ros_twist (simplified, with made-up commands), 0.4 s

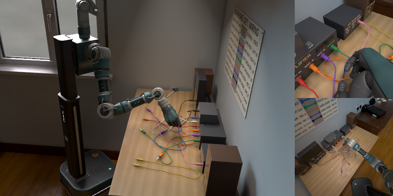R 279 -651 875, 54 -13 -83, -44 -88 -15, 13, tips 17 27 106, 17 67 108, 7 43 75, -10 40 66, -22 39 59. Base. Camera -792 -1572 1767, 59 66 -46, 76 -65 2

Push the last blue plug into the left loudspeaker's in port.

twist: {linear: {x: -0.084, y: 0.142, z: -0.034}, angular: {x: -0.20, y: 0.11, z: 0.77}}
gripper: {position: 0.013}
thumb: {thumb_x: 0.000, thumb_y: 0.000, thumb_z: 0.000}
index: {index_x: 0.000, index_y: 0.000, index_z: 0.000}
middle: {middle_x: 0.000, middle_y: 0.000, middle_z: 0.000}
ring: {ring_x: 0.000, ring_y: 0.000, ring_z: 0.000}
little: {little_x: 0.000, little_y: 0.000, little_z: 0.000}
cmd_vel: {linear: {x: 0.000, y: 0.000}, angular: {z: 0.000}}
